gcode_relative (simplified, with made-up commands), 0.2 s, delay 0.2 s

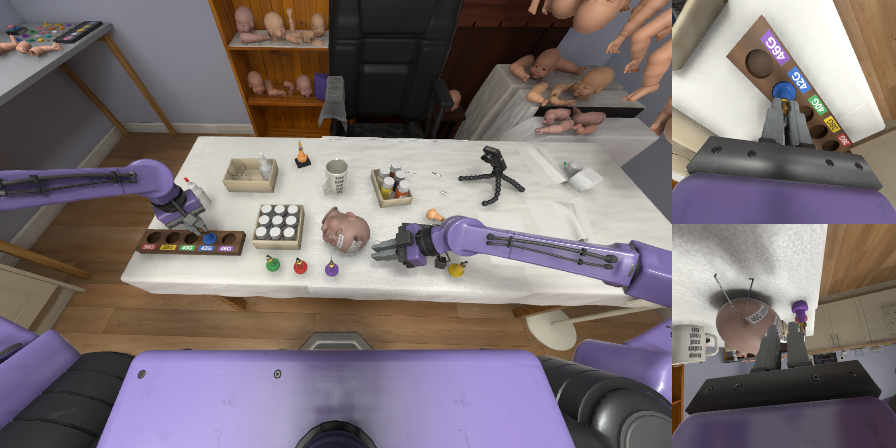R 372 -114 99, 11 74 -66, -99 15 0, 14. L 455 397 91, 0 1 -100, -62 78 0, 10. Base. Head 0 58. Camera 117 -2 652, 53 0 -85, 0 -100 0

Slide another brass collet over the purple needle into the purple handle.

T1 G91 G1 X20.8 Y-55.3 Z-1.2 A-9.2 B1.3 C1.7 S14.5
T2 G91 G1 X0.0 Y-0.6 Z-0.1 A-0.2 B-0.1 C-24.3 S0.0
